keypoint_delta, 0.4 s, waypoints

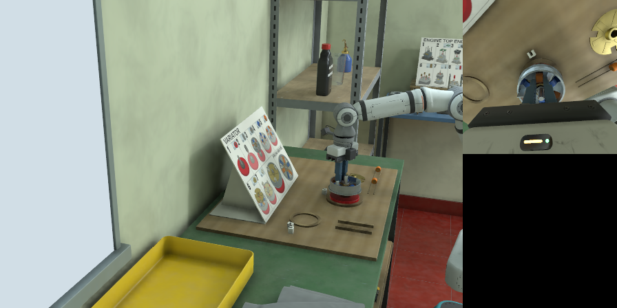R 373 710 1732, 0 100 0, 77 0 64, 14. Base. Camera 799, 0 34 94, 100 0 0

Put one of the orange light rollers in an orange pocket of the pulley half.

R500501500488500490512500510
